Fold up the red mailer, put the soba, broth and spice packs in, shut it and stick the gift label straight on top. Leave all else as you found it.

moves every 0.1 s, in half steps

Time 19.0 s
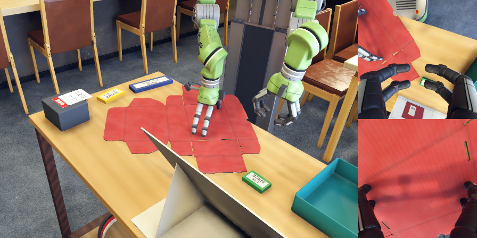C534 R531667499501600500535500593126t518405631i518596632m482596632r482404632e531596576 L572632453485598509583518447026t518521631i518479631m482479631r482521631e604590519

Rt501504503i500494504m500494504r500507504
L499500503t500502500i500498500m500498500r500502500
L496506506499508498500t500508500i500492500m500492500r500508500
R500516509m500494504r500505503 L492514511496518497500t500513502i500487503m500487503r500513503
Rt500502501i500495503m500495503r500504502 L491516513496524497500t500511503
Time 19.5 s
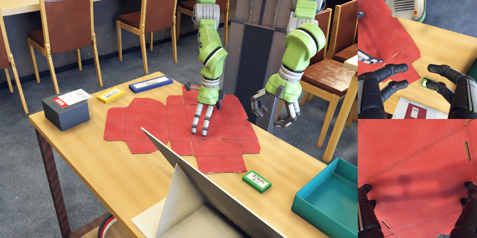C534 R531667499501600500535500593126t518406632i518596632m482597632r482405633e531596576 L571634454486599509580516442040t518528632i518472631m482472631r482528631e604590519

Rt500501501i500496503m500496503r500503502 L491516513496524497500
Ri500497502m500497502r500502502 L493518512496522497500
L493518512496522497500
Rr500502502 L491518513496524497500
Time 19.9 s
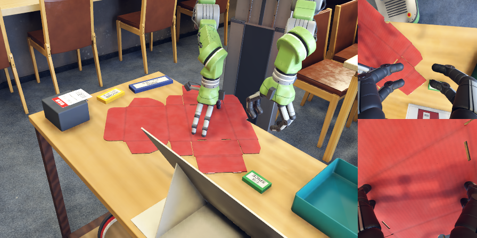C534 R531667499501600500536500593126t518405632i518596632m482597632r482404632e531596576 L569638457490599508569513429053t518535634i518466634m482466634r482534634e603591521

Rt501501501 L491518513495524498500
Ri500498502 L493518512495522498500
L493516512496522497500
L491516513496522497500
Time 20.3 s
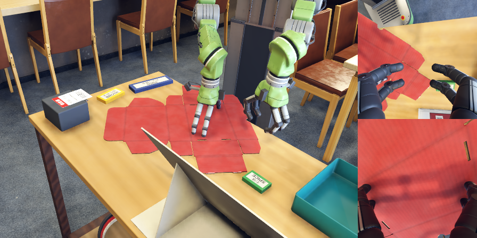C534 R531667499501600500535500594126t518404632i518597632m482597632r482403632e531596576 L568641459493600507556510417053t518535634i518466634m482466634r482534634e603593524

Rm500498502 L491518513495522498500
L491518513495524498500
Rm500497502 L493518512496524497500
Rt500502501i500496502m500496502r500503502 L493518512497522499500
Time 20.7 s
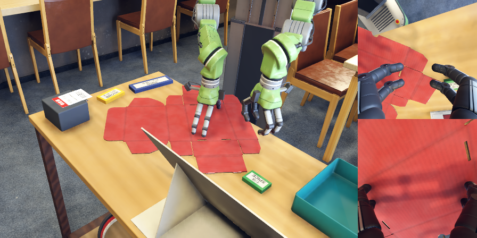C534 R531667499500600500535500593126t518405632i518597632m482597632r482404633e531596576 L566645462496600505540506409053t518535634i518466634m482466634r482534634e603594527

Rm500495503r500504502 L493518512497522499500
Rm500496503 L491518513496522497500
L491520513495522498500
Rm500497502r500503502 L491520513495522498500
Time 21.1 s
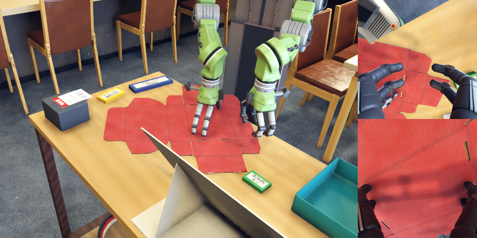C534 R531667499501600500536500593126t518405632i518596633m482597632r482404632e531596576 L564650464498600503525503403053t518535634i518466634m482466634r482534634e603596529

L493524512496522497500
L493542512496522497500
L495560512497518499500
L496558506497510499500
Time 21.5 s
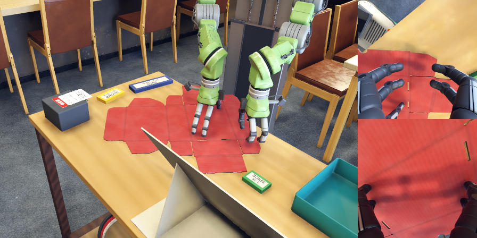C534 R531667499501600500536500593126t518405632i518596633m482596632r482404632e531596576 L563659467500600501509501400053t518535634i518466634m482466634r482534634e603599531

L499542503
L500520500
L501506502
hold
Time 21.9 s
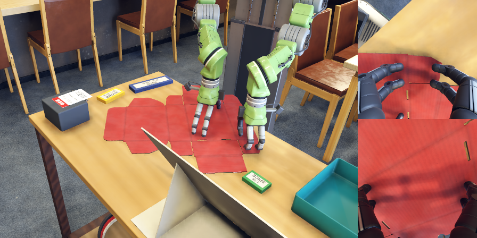C534 R531667499501600500536500593126t518405632i518596633m482596632r482404632e531596576 L563665467500600500508500400053t518535634i518466634m482466634r482534634e604600532

hold
R499514507 L499500507t500501502i500497503m500497503r500503503
R499512507 L500500513t500506508i500492511m500492511r500508511
L499500512t500508511i500495510m500495510r500505510
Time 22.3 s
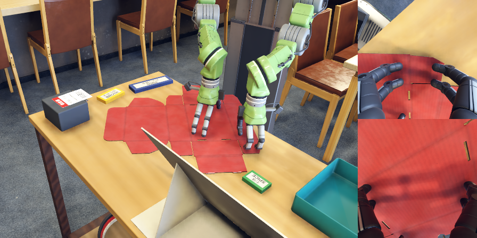C534 R531667499501600500536500593126t518405632i518596633m482596632r482404632e531596576 L563665468500600500508500400059t518537637i518462638m482462638r482538638e604601533

Li500495508m500495508r500505508
Li500495505m500495505
R501512506501508502500 L499510503502502499500t500505501i500493503m500493503r500503502
R506512504499520503500 L492512488502514499500t500502499i500492502r500503501e491492487
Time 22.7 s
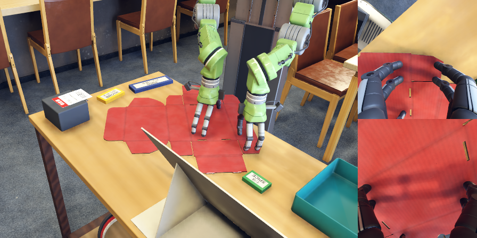C534 R531667499500600500537500593126t518405632i518595633m482596632r482404632e531596575 L562663468500600500507500400065t518543645i518461645m482461645r482542645e604600533

R515512499499532503500t501501501i500498501 L484514472500526500500t500507502i500507500m500507500r500489499
R522512491500538500500i500499501r500502502 L482514458500532500500t500492502i500527495m500525495r500474495
R526512481498540501500m500498501r500502501 L483514448500534500500t500498500i500502500m500501500r500502500
R529512473498540501500r500502501 L486512444498534501500m500492500r500509501
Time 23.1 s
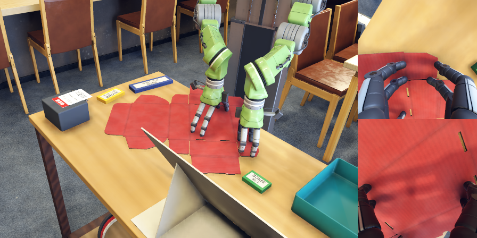C534 R535667497500600500557500582126t519405632i518596632m482596632r482404633e532596573 L559663460500600500486500401054t519541646i518471644m482472644r482527643e599597524

R531512472500538500500r500501501 L487510446498534501500i500485502r500519502
R531512472500536500500i500498501m500498501 L485512452500534500500i500487501m500486501r500517501
R531512472500536500500m500499501 L483512457500536500500i500487501m500489501r500515501
R528512475501536502500 L478512464500536500500i500486501m500491501r500516501
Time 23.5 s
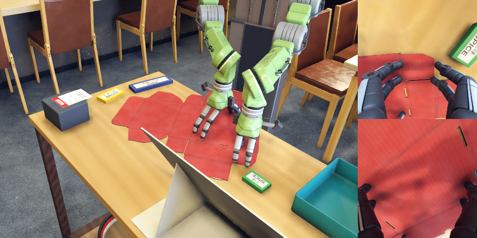C534 R541667491500600500576500565126t519405632i518596632m482596632r482404633e534595567 L555663449500600500462500408064t519543645i518462645m482458645r482538645e594593514

R525512479501536502500t499500500 L474512470498536501500i500487501m500492501r500515500
R519512484498536501500r500501501 L469512477498536501500i500491500r500514500
R514512488498534501500 L468512485500532500500m500500501r500507500
R509512496501522502500t500502501i500498501m500497502r500502501 L478512495500520500500i500498501m500501501r500504500
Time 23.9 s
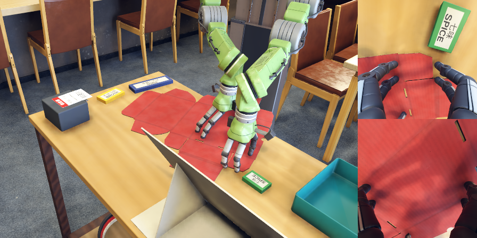C534 R545667488500600500588500547126t518404632i518596632m482597632r482404633e536594563 L550663443500600500442500418075t519543645i518452645m482451645r482547645e589589507

Ri500497502m500496503r500503502 Li500499501m500503501r500503500
Li500500501m500504501r500501500
Rt500502502m500495503r500504503 Li500501500m500505500
R500512500t500503502i500495503m500494504r500505503 L499512503t500498496i500506497m500508497r500495497
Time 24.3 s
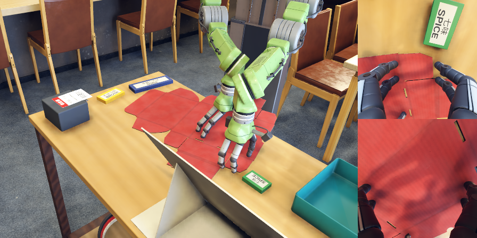C534 R546667487500600500591500542126t519405632i518596633m482597632r482404632e536594562 L549663443501600501438501422074t519543645i518452645m482452645r482548645e588588507

R508512489 L508512494t500494491i500513489m500514489r500487489
R515512481i500496503m500495503r500504503 L516508483t500489487i500517486m500517486r500483486
R514512487t500501501i500497502m500496502r500503502 L513488485t500489489i500514489m500514489r500493498
Ri500498502m500497502 L512470497499498503500t500492494i500511495m500511495r500498506
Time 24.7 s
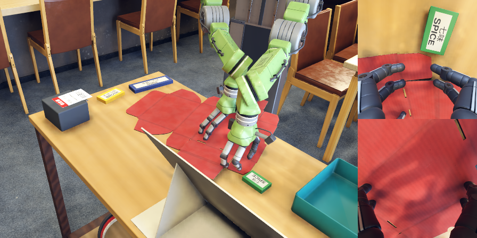C534 R548667484500600500591500541126t519406632i518596633m482596632r482404633e537593560 L550663440500600500438500422047t519532633i518469632m482469632r482542636e589588505

R503514501498510501500r500502502 L526466503498476501500i500510498m500510498
R501514502498518501500i500498501m500498501r500502501 L545470500500450500500i500505499m500505499
R498514501501522502500r500501501 L553476499502438499500t500497500i500504500m500504500
R498516501501524502500i500498501m500498501 L554478496502436499500t500495500i500502500
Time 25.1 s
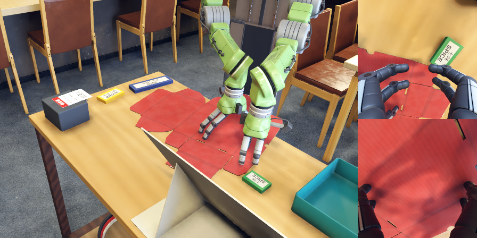C534 R548667483500600499595500532126t519405632i518596633m482596633r482404633e537593559 L560656440499600500470500405033t519527631i518477631m482477631r482541643e594589509

R496516502501526502500i500499501m500499501 L553480499502436499500t500494500
R495514503501526502500t500501500 L552482506502438499500t500494498i500505498m500505498r500491499
R495514504501526502500 L551486513502438499500t500501500i500501500m500501500r500498497
R497514504501526502500 L551488517503438501500t500500501r500494489
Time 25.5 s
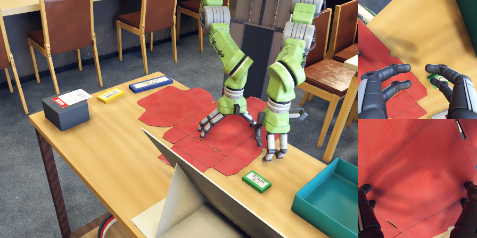C534 R548667482500600499599500517126t518405631i518596632m482597632r482404632e537593558 L571652441499600500516501401026t519522630i518480630m482480630r482537641e599592512

R498514505501526502500t500502502i500495503m500495503r500504503 L550492525504438500500t500500501r500492489
R497514508501526502500t500504503i500492505m500492505r500508505 L550494529504438500500r500490491
R497514508501526502500t500505504i500491506m500491506 L551498531505436502500r500490496
R497516508503526501500t500504502i500493504m500493504r500507504 L548498534505436502500t500500499i500501499m500501499r500496498
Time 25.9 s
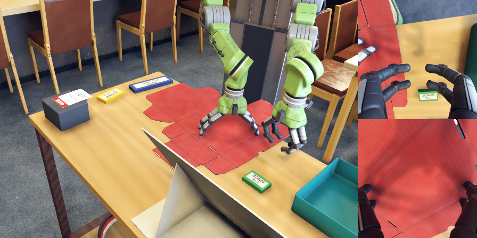C534 R548667482500600499600500502126t518406632i518595633m482595633r482405633e537593558 L582651447496600502560504420026t519521631i518479630m482479631r482526631e605595519

R497516508503526501500t500502501i500495503m500495503r500505503 L547500537507438501500t500495497i500509496m500509496r500495497
R497516508501526502500i500497502m500497502r500503502 L546502540507438501500t499500500i500499500m500499500r500498500
R497516508501526502500t501501501r500502502 L542506544505438502500t499500500i500501500m500501500r500497500
R496516511503526501500i500498501m500498501r500502501 L539508548504438503500t500502501i500495502m500495502r500498501
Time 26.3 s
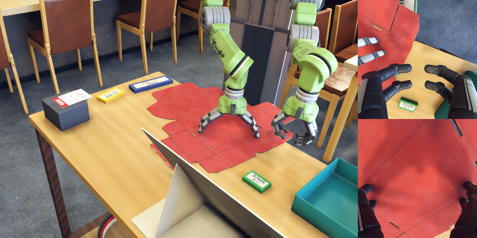C534 R548667482500600499599500487126t518405632i518595633m482595633r482404633e537593558 L592652456493600503589508456023t518520630i518482629m482482630r482522630e610598528

R495516509503526501500t501500501i500499501m500499501r500501501 L534510550502438504500t501501501r500498501
R497516508501526502500 L530510552503438505500r500499501
R497516508501526502500t500501501 L525514557503438505500
R498514510503526501500 L521516561500438504500e511510577
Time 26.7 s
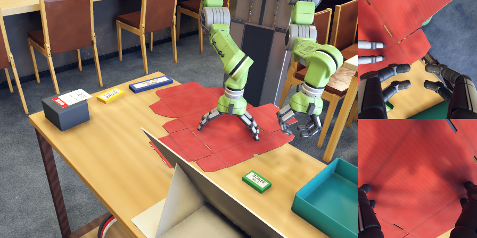C534 R548667482500600499596500473126t518404632i518596632m482596632r482404632e537594558 L598654468488599500599512501026t519521631i518479630m482479630r482521631e613602541

R498514510503528501500 L516520565498438505500e509504587
R497514508503526501500 L513520567499438507500e507502588
R497514508503518501500i500499501m500499501e500504500 L511520564499440507500e506504584
Rr500501501e500496500 L509516556498448505500
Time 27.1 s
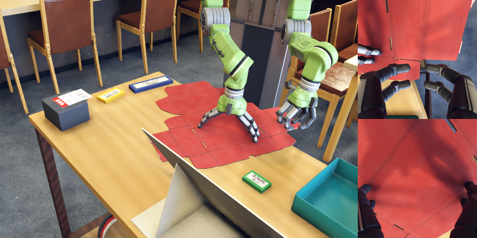C534 R548667482500600499592500461126t518404632i518597632m482597632r482403632e537594558 L601659481485599492588517544026t519521631i518479630m482479630r482521631e615603560

L505510533499470503500
Ri500497502m500497502r500502502 L501504511500490500500
Rt501502501i500496502m500496502r500503502
Ri500496503m500496503
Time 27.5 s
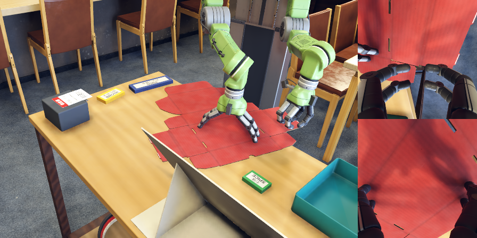C534 R548667482500600499592500461126t518404631i518596632m482596632r482403632e537593558 L601659484485598491584518551026t519521631i518479630m482479630r482521631e615603566

Rr500504503
Rt500503502i500496503m500496503
Rt500504503i500494504m500494504r500506504
Ri500492505m500492505r500507505
Rt501504503
Ri500493504m500494504r500506504
Rt501503502i500495503m500495503r500505503
Ri500496503m500496503r500504503 L497500499
R492516506501510502500t500502501i500498502m500497502r500503502 L494498496500506500500
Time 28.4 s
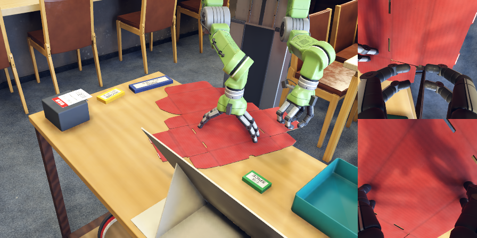C534 R548667482500600499592500461126t518405632i518596633m482596633r482403632e537593558 L601659484485598491584518551026t519521631i518479630m482479630r482521631e615603566

R486516503501518502500t500501501m500498502 L488496493498518501500
R478516500503526501500i500497502 L483492488498524501500
R475516499502528499500t500502501i500495503m500496503r500504502 L480492487498526501500
R475516499502528499500t500502501m500495503 L480492487497528499500
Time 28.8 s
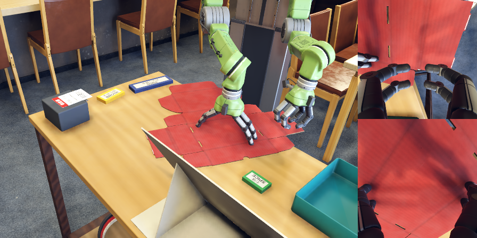C534 R545667481499600499586500449126t518405632i518597632m482597632r482404633e536593557 L598658481483598492591518537026t519521631i518479630m482479630r482521631e616603563

R475516499503528501500r500503502 L480490487497528499500
R472516502502528499500 L479490488500528500500
R470516506502528499500 L479492488500528500500
R468516507502528499500t500500501i500497502m500498502r500501501 L480492486498528501500
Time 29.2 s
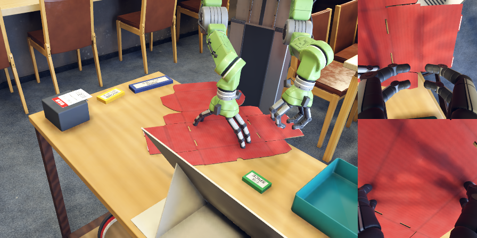C534 R541667479499600499576500435126t518406632i518596633m482596633r482406633e534593555 L594656479482598495597518517026t519521631i518479630m482479630r482521631e615603558

R467516510502528499500i500498501m500498501 L480492487497528499500
R464516513502526499500m500498501r500500501 L479490488497526499500
R464516513500526500500t501500500i500499501m500498501 L479490488498526501500
R464516513500526500500r500501501 L481490489498528501500
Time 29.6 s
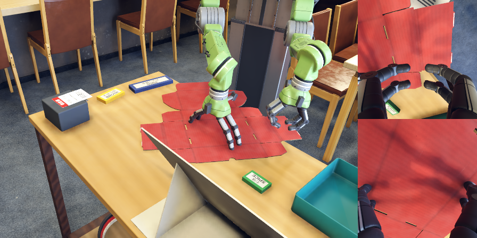C534 R534667479499600499564500423126t518405632i518596633m482596633r482404633e532594556 L590655476481598497598519497026t519521631i518479630m482479630r482521631e615602553

R464516513502526499500 L480490487498528501500
R465516515502526499500r500502501 L479490488497528499500
R469514518502526499500i500497502r500503502 L479490488497526499500
R471514519500526500500t500502501m500497502 L480492487498526501500
